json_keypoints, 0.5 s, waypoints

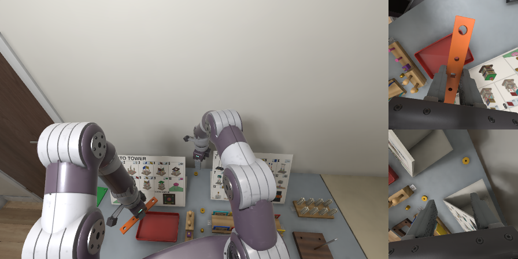R 513 -212 1010, -1 0 -100, 77 -64 -1, 61. L 344 117 1009, -1 -1 -100, 85 53 -1, 26. Base. Head -17 43. Camera 23 -25 1742, 70 -21 -69, -29 -96 0
{"right": {"points": [513.7, -212.3, 1130.5, 481.8, -185.8, 1010.8, 543.8, -237.7, 1010.2]}, "left": {"points": [345.5, 117.6, 1129.1, 363.7, 129.0, 1008.8, 325.2, 104.9, 1009.3]}, "base": [0.0, 0.0, 0.000], "head": [-0.299, 0.753]}

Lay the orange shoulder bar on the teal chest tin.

{"right": {"points": [513.5, -211.6, 1130.7, 481.7, -185.2, 1011.0, 543.7, -237.1, 1010.4]}, "left": {"points": [349.2, 238.0, 1132.5, 354.6, 254.7, 1012.3, 340.9, 219.7, 1012.7]}, "base": [-0.1, 0.3, 0.000], "head": [-0.298, 0.753]}
